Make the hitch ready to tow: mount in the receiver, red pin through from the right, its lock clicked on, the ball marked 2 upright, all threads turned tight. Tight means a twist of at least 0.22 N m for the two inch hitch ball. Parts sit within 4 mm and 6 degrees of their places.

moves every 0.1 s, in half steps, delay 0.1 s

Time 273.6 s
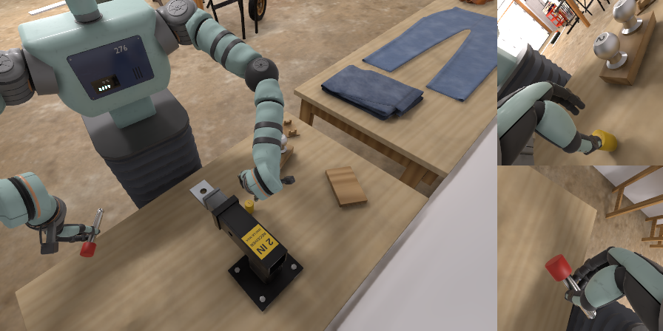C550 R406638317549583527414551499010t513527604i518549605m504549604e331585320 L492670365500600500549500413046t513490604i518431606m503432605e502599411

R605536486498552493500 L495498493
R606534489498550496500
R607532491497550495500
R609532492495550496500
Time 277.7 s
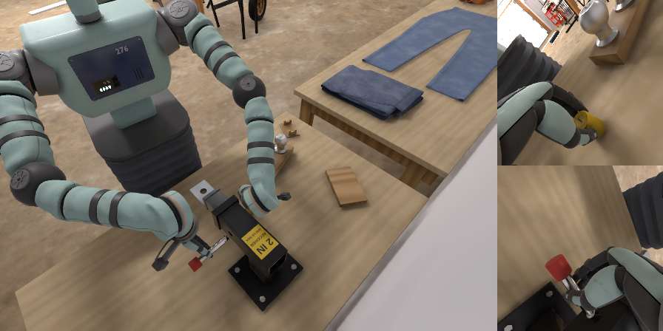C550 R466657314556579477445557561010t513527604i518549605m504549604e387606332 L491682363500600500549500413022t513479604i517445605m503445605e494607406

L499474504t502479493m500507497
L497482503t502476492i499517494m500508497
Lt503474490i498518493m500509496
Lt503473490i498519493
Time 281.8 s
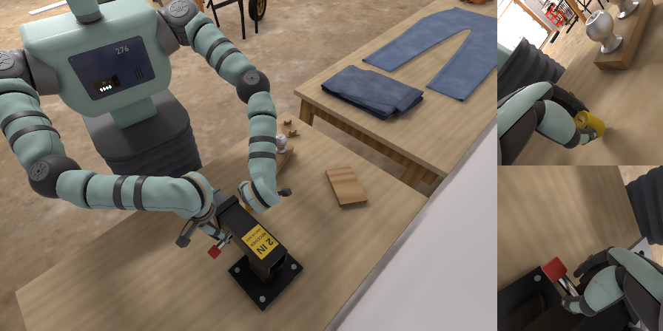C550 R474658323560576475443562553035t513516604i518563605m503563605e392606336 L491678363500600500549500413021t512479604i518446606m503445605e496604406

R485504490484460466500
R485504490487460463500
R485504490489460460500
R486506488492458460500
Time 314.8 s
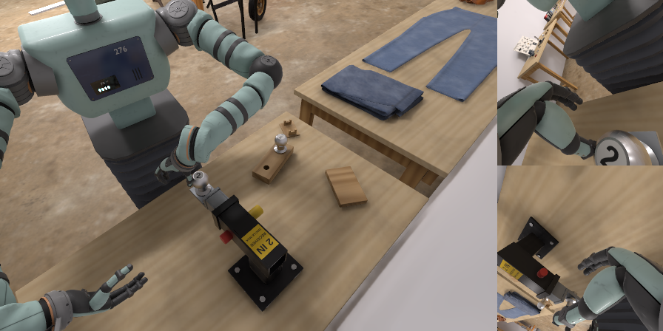C550 R436634294574500567494600507070t513498604i518580606m503581605e356602321 L443649363501600500597499477061t508493604i518420606m503420605e505600415

L505502519t513509500
L507502532t512510499
L519502534t512512499
L530504530t510515498
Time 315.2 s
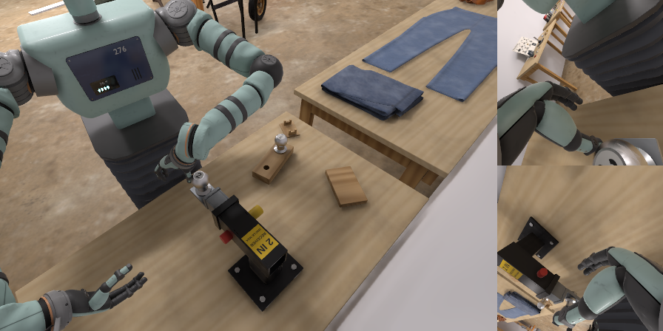C550 R436634294574500567495600507070t513498604i518580606m503581605e356602321 L442649366501600500597499477060t514492605i518420606m503420605e507600417

L537504518t505517498
L539502504t501516497
L533500489t494512498
L524498481t492506498
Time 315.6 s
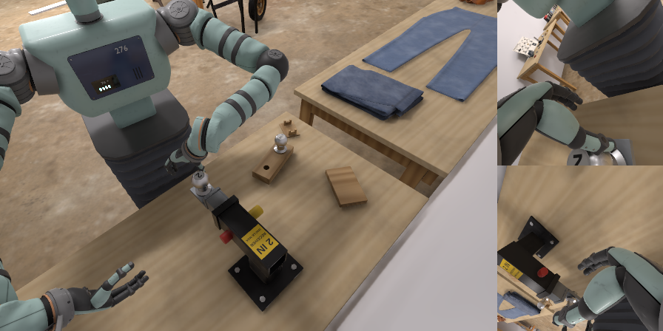C550 R437633294574500567494600506070t513498604i518580606m503581605e357602321 L449650370501600500597499478072t525505604i518420606m503420605e510599422

L512496476t494499500
L502496473t492495501
L491498474t491492501
L480498478t491491501
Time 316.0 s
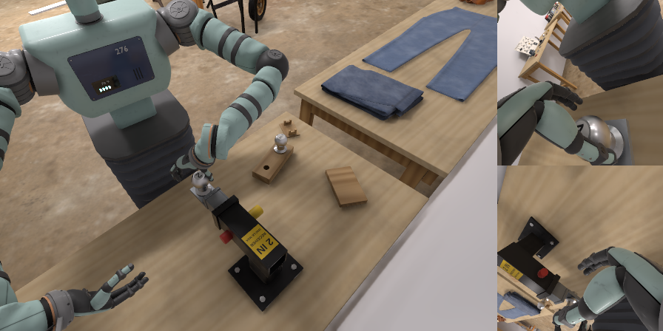C550 R437634294574500567494600506070t513498604i518580606m503581605e356602320 L452650364500600500597500478078t520510603i518420606m503420605e509598420

L469498484t491489501
L461498496t494488501
L461498512t499489501
L467498524t504491501
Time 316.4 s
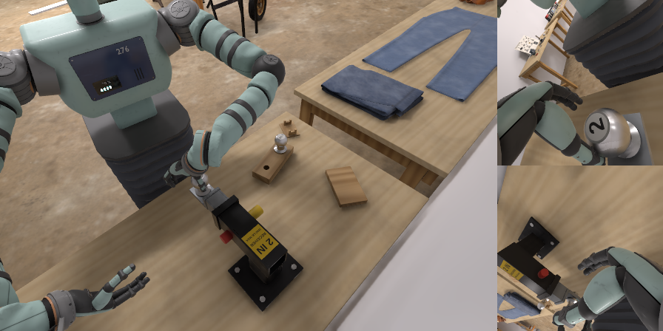C550 R437634294574500567494600507070t513498604i518580606m503581605e356602320 L448650360501600500597499477072t506504603i518420606m503420605e505599415

L479498535t507494502
L493498539t510496502
L510500537t512499502
L521502534t513503501
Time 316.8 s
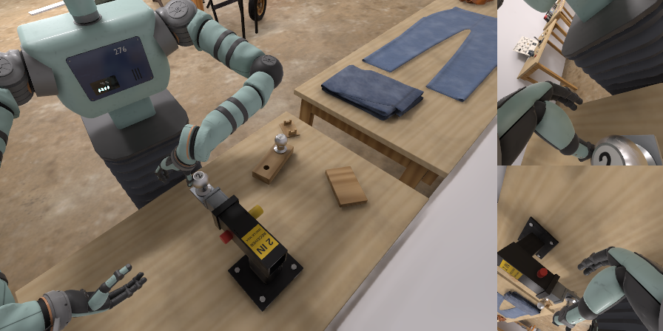C550 R436634294574500567495600506070t513498604i518580606m503581605e356602320 L442650365501600499597499477061t504493604i518420606m503420605e506600417

L532502524t514509500
L541502511t511514500
L541504495t506518499
L537502481t499518498
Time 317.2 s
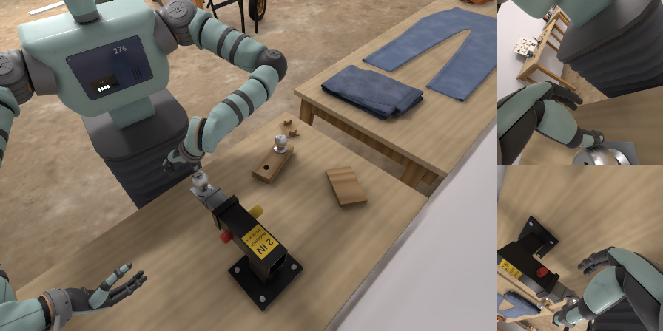C550 R436633295574500567495600506070t513498604i518580606m503581605e357602321 L447649371501600499597499477056t521489605i518420606m503420605e510599422

L534500469t493516498
L532498465t490511498
L522498477t491504499
L514498493t494496501
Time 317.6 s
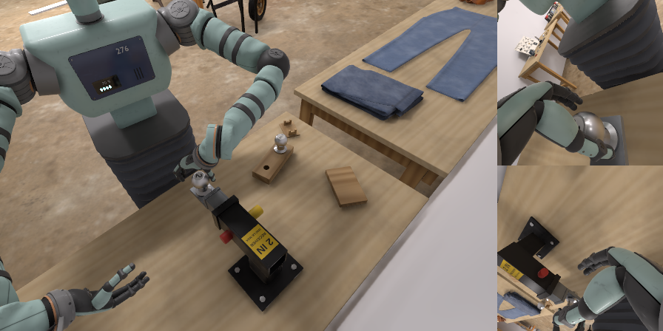C550 R437634294574500567494600506070t513498604i518580606m503581605e357602321 L456650364500600500597500478075t519507604i518420606m503420605e510598421

Lt497493501
L503498505t498494501
hold
hold
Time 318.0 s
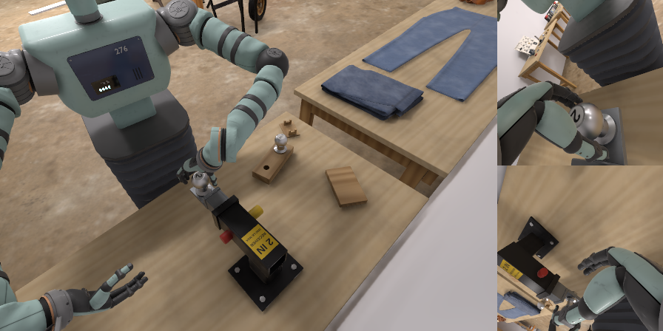C550 R436634294574500567494600506070t513498604i518580606m503581605e356602320 L457650363500600500597500478070t513502604i518420606m503420605e510598420

hold
hold
Lt500495500i500504500m500505500
hold
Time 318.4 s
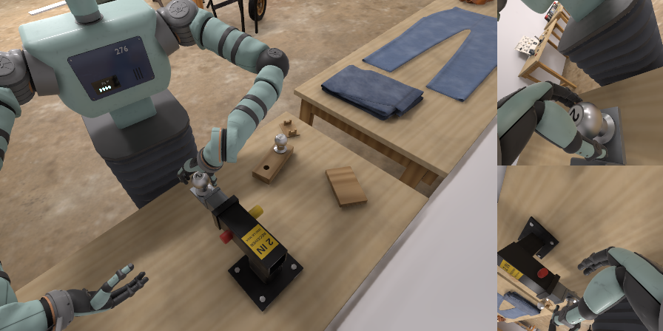C550 R437634294574500567494600506070t513498604i518580606m503581605e356602320 L458651363500600500597500478069t513501605i518420606m503420605e510598421

Lm500505500
Lt500496500i500503500m500505500
Lt500496500i500503500m500505500
L499498502t500496500i500504500m500505500
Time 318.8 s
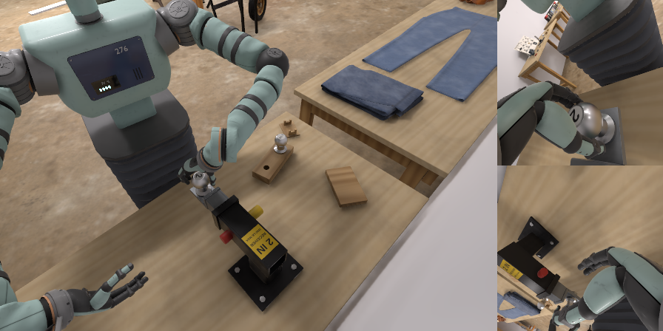C550 R437634294574500567494600506070t513498604i518580606m503581605e356602321 L458650363500600500597499478059t513496605i518424606m503426605e510598421

Lt500496500i500503500m500505500
Lt500496500i500504500m500505500
Lt500496500i500504500m500505500
Lt500496500i500504500m500505500
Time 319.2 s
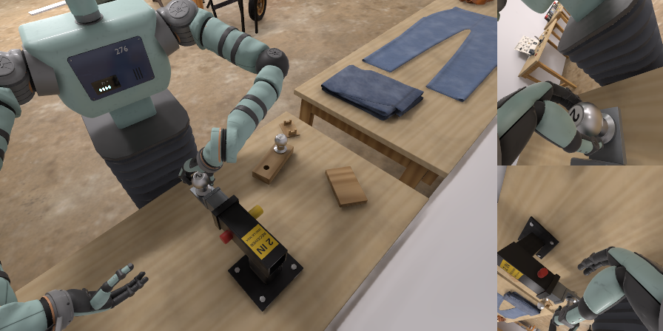C550 R437634294574500567494600506070t513498604i518580606m503581605e356602321 L457651363500600500597500478049t513492605i518429606m503432605e509598420

Lt500496500i500504500m500505500
Lt500501500i500505500m500501500
Li500505500
Lt500494499i500503499m500503499
Lt501478496i499513497m501509497
Lt503464490i499522494m501513496
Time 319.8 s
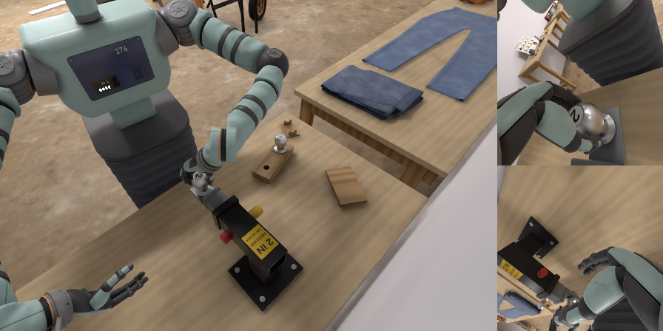C550 R436634294574500567494600506070t513498604i518580606m503581605e356602321 L457651363500600500597499478042t513489604i518434605m503436605e509598420

L500496503500514500500t503461486i499526492m501515495
L500496503500546500500t503466490i499523494m500514496
L500496503500568500500t502472493i499520496m500512497
L499496502500574500500
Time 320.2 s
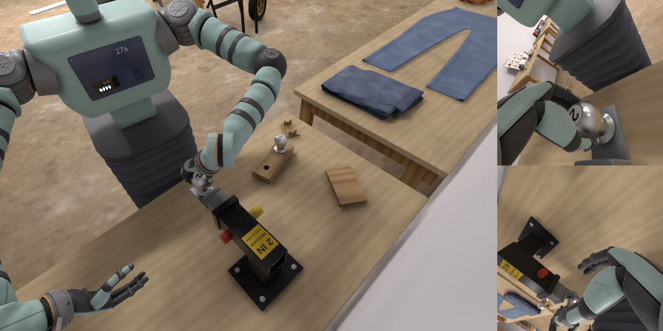C550 R437634294574500567494600506070t513498604i518580606m503581605e356602321 L457651363500600500590500456038t513487604i517435605m503437605e507596417

L499496502501576498500t502469490i500523494m501513496
L500496503501576498500t502465488i500525493m501514496
L500496503500566500500t501461485i500528491m501516495
L503496503500548500500
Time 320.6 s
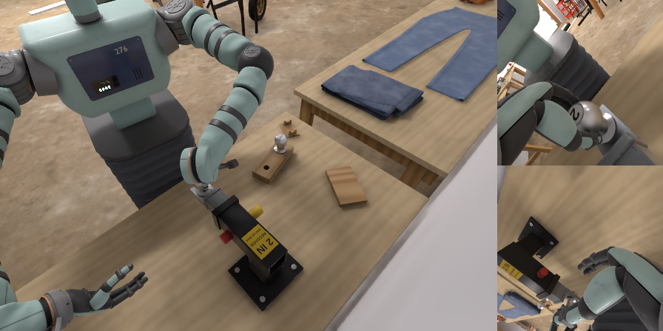C550 R436634294574500567494600506070t513498604i518580606m503581605e356602321 L457651363500600500552500414038t517486604i517434605m502438605e498587405

R500496506 L503496503500532500500t497462486
L503494503498520499500m502514495
L502498504500496500500
hold
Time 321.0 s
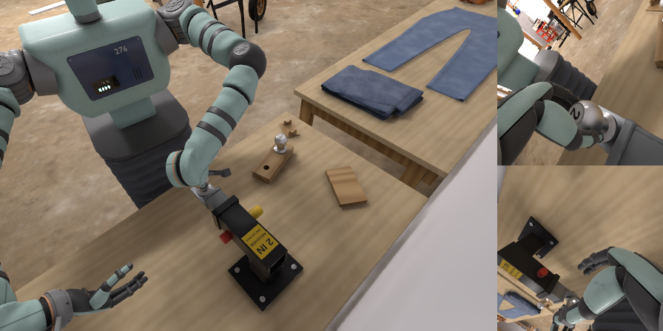C550 R436634294574500567494600506070t513498604i518580606m503581605e356602321 L457651363501600500534500406038t518486604i518434605m503438605e494583400

Lt496462485
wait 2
Lt497470491i499522494m501511496
Lt498489498i500508499m500504499
Lt500501500i500499500m500499500
Lt500501500i500499500m500499500
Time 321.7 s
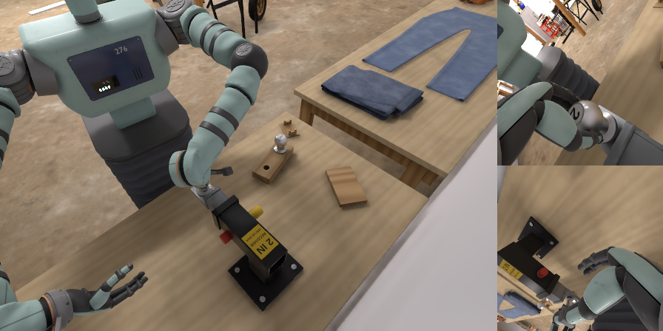C550 R436634294574500567494600506070t513498604i518580606m503581605e356602321 L457651363500600500538500408039t517487604i518434605m503437605e495584401

Lt500501500i500498500m500498500
Lt500502500i500498500m500498500
Lt499506500i500495500m500495500
Lt498509500i500490500m501489500
Lt497507500i500492500m501491500
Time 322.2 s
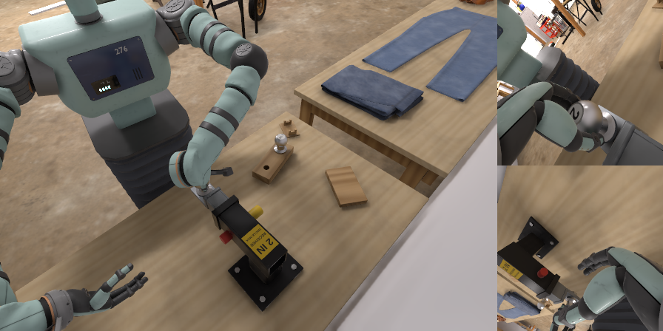C550 R436634294574500567494600506070t513498604i518580606m503581605e356602321 L457651363500600501538500407047t517491604i518430606m503434606e495584401

Lt497503500i500497500
L500496503500502500500i500502500
L500496503500514500500
L500496503500530500500t499499500
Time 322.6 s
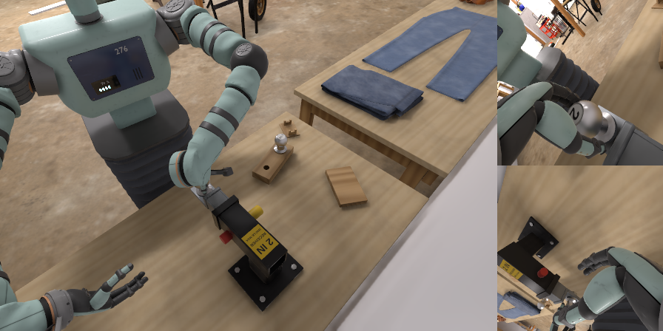C550 R436634294574500567494600506070t513498604i518580606m503581605e356602320 L457651363500600501537501407060t514497604i518424606m504425606e494584401

L500496503500552500500
L502494504498572499500
L502494504497584500500
L503494503500586500500
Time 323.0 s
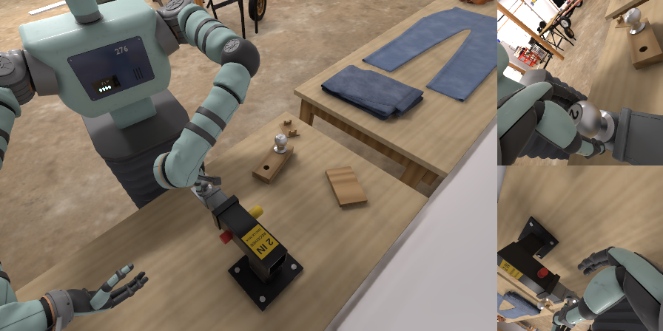C550 R437634294574500567494600506070t513498604i518580606m503581605e356602320 L458650363500600500500500400059t513496604i518425606m504425606e488578397

L503494503500572500500
L503494503500554500500
L503496500500532500500
L498496496500512500500
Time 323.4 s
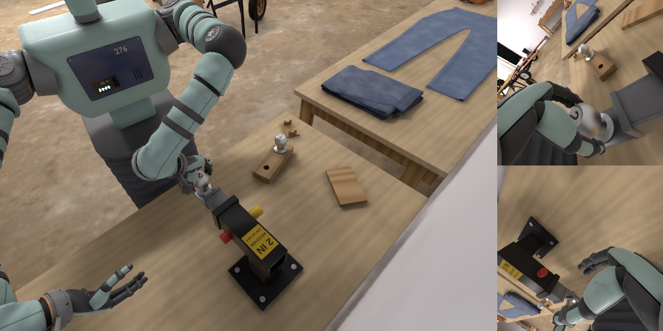C550 R436634294574500567494600506070t513498604i518580606m503581605e356602321 L458650363500600500447500415059t513496604i518425606m504425606e482570394

L498498493
L498498490
L498498490m500501500
L498496490
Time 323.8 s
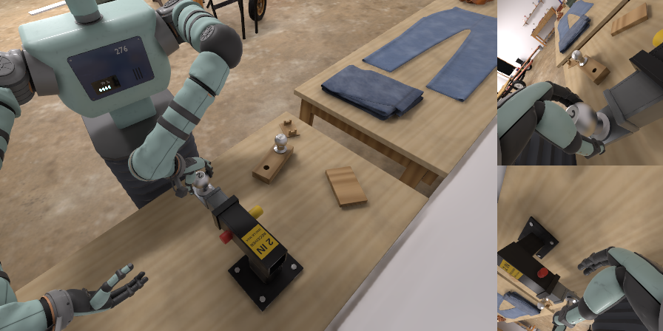C550 R436634294574500567494600506070t513498604i518580606m503581605e356602321 L458650361500600500442500418060t513496604i518425606m504423606e480569392

L498496493m500504499
L498496499i500503500m500506499
L501492511m501506499
L502482523t500504500i499498500m501502500
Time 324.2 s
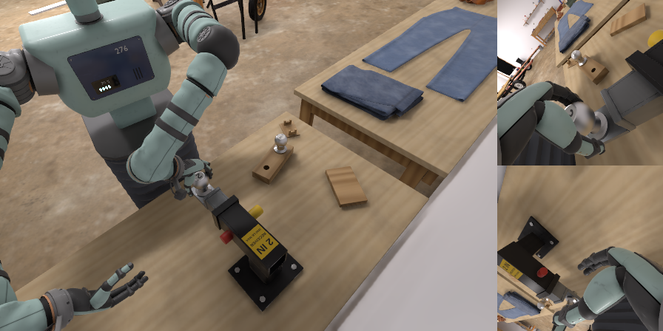C550 R436634294574500567494600506070t513498604i518580606m503581605e356602321 L458650360500600500442500418061t513496604i518424605m503421605e479570392

L500462521t500506500i499495500m501498500
L501442511m500496500
L502430507500500500500i500497500m500496500
L509424511
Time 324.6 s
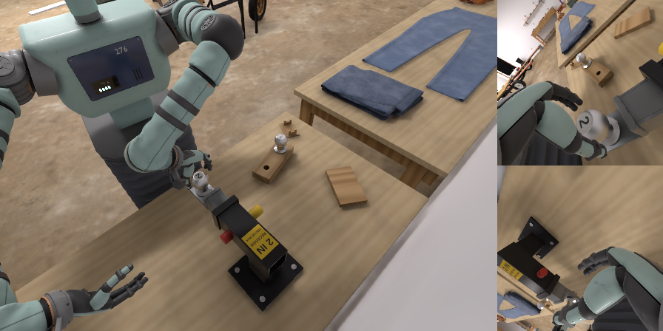C550 R436634294574500567494600506070t513498604i518580606m503581605e356602320 L458642363500600500442500418067t513501605i517421606m504422605e481563394

L533422525
L557422540e543442554
L573430553e551448566
L583440559
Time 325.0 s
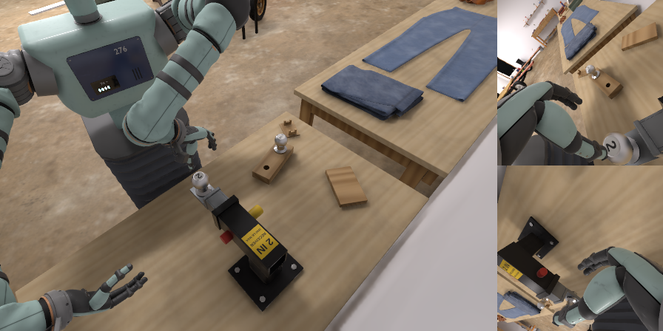C550 R436634294574500567495600507070t513498604i518580606m503581605e356602321 L465625367500600499442499418070t513502604i517419606m504420605e487550403

L586450562
L580458560
L562470547
L544482532
